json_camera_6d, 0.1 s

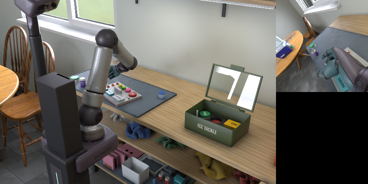R -226 -99 1902, -87 48 12, 2 -20 98, 28, tips 15 17 124, 15 77 125, 6 44 74, -10 40 66, -21 39 60. Base. Camera 879, -2 -90 -44
{"arm": {"position": [-0.226, -0.099, 1.902], "rotation": [-0.496, -0.852, -0.167, 0.018, -0.202, 0.979], "gripper": 0.028, "thumb": [0.015, 0.017, 0.124], "index": [0.015, 0.077, 0.125], "middle": [0.006, 0.044, 0.074], "ring": [-0.010, 0.040, 0.066], "little": [-0.021, 0.039, 0.060]}, "base": [0.000, 0.000, 0.000]}

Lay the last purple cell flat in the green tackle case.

{"arm": {"position": [-0.294, -0.118, 1.953], "rotation": [-0.426, -0.843, -0.329, -0.134, -0.301, 0.944], "gripper": 0.028, "thumb": [0.015, 0.017, 0.124], "index": [0.015, 0.076, 0.125], "middle": [0.006, 0.044, 0.074], "ring": [-0.010, 0.040, 0.066], "little": [-0.021, 0.039, 0.060]}, "base": [0.000, 0.000, 0.000]}
